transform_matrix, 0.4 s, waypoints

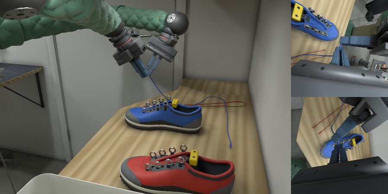R 716 275 187, 52 9 -85, 85 -20 49, 4. L 728 309 186, -48 -35 -81, -87 4 50, 5. Base. Camera 862 -610 467, -15 91 -38, 99 15 -1
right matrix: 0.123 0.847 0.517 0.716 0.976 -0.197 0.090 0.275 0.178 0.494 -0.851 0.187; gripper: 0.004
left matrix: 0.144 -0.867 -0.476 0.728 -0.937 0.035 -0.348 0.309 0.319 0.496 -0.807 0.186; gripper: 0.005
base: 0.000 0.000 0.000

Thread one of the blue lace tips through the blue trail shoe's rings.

right matrix: 0.123 0.847 0.517 0.716 0.976 -0.197 0.091 0.276 0.179 0.493 -0.851 0.187; gripper: 0.014
left matrix: 0.144 -0.868 -0.476 0.728 -0.937 0.035 -0.347 0.309 0.318 0.496 -0.808 0.186; gripper: 0.000
